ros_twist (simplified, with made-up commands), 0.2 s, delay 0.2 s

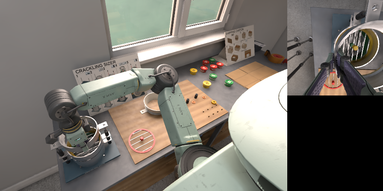R 538 278 193, 2 0 -100, 100 5 2, 6. Base. Camera 180 211 736, 64 -35 -69, -48 -88 0

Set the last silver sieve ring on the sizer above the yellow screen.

twist: {linear: {x: 0.000, y: 0.001, z: -0.064}, angular: {x: 0.00, y: 0.00, z: 0.00}}
gripper: {position: 0.000}
cmd_vel: {linear: {x: 0.000, y: 0.000}, angular: {z: 0.00}}
